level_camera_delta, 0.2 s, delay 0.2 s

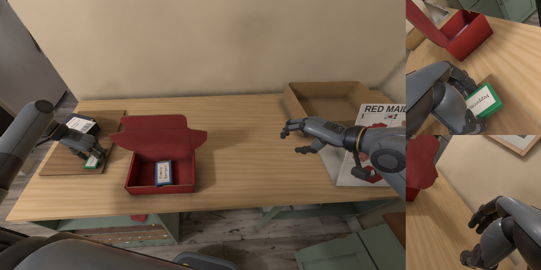R 276 419 325, -25 93 28, -59 -38 72, 41, tips 17 18 123, 26 76 124, 6 76 124, -13 40 67. L -431 580 368, 0 100 1, -100 0 4, 45, tips 16 -15 124, 26 -76 125, 6 -76 125, -13 -41 58. Base. Head 12 50. Camera 1408, 0 77 64, 100 0 0

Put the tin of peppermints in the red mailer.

R499500501500500500501t500500500i500500500m500500500r500500501 L499481500500500500485t501484498i500508499m500509498r500499498 B500500500
